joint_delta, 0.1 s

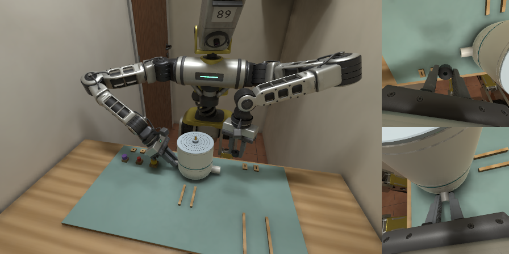R joints 80 62 -108 123 -81 34 -42, 336 -99 40, 1 67 -74, 100 -1 1, 17. L joints 116 41 -118 128 -81 70 58, 330 135 122, 1 -1 -100, -39 -92 0, 29. Torso joints 394. Base. Camera 915 73 583, -83 -15 -53, -19 98 1

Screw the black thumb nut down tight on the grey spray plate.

R514497483500503495502483 L557463551471603542513473 T498 B500500500
